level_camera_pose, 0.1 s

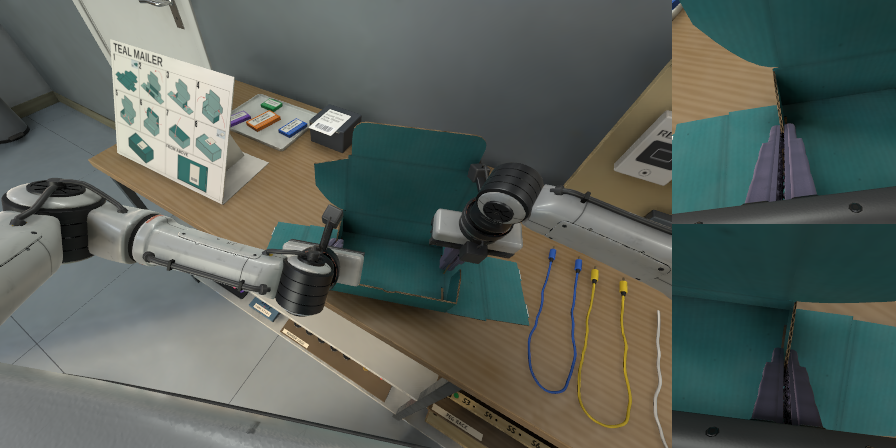R 231 518 307, 4 98 19, 97 0 -22, 3. L 1 508 344, 16 70 70, 98 0 -22, 3. Base. Head 10 52. Camera 554, 0 78 62, 100 0 0
R558629327504598519597500478003 L500627336516570570598500478003 B500500500 E500500

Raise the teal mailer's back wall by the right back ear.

R558633327503599515598500478000 L500636337516571569597500477000 E499499
